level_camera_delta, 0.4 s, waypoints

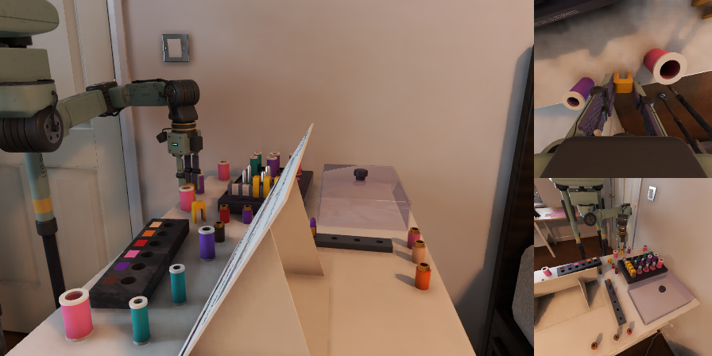R -219 327 1049, -1 100 0, -41 0 -91, 28. Base. Camera 377, 0 28 96, 100 1 0

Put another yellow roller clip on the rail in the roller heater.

R501485499500500500490 B500500500
